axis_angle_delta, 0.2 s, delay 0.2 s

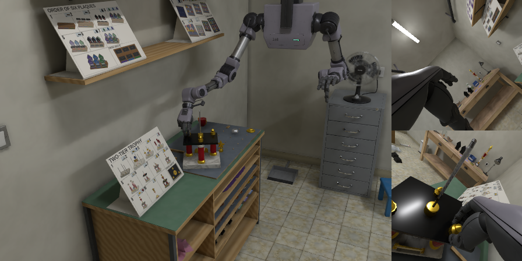R 596 -402 180, -2 0 -100, 98 19 -2, 19, tips 14 30 124, 22 64 125, 5 64 125, -12 43 56, -28 40 51. L 420 286 427, 75 4 -65, -65 20 -73, 96, tips 15 12 123, 26 -105 124, 5 -106 125, -16 -106 122, -40 -102 103. Base. Camera 2246 535 975, -81 -44 -38, -46 89 -4

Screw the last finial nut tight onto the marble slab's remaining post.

right position: 0.3 0.0 0.1; rotation: -0.01 -0.01 -1.00 48.9; gripper: 0.4; thumb: 0.3 1.6 -0.5; index: 0.0 -0.7 -0.2; middle: 0.0 -0.8 -0.3; ring: 0.0 0.0 0.0; little: 0.0 0.0 0.0
left position: 0.0 0.0 0.0
base: 0.0 0.0 0.0
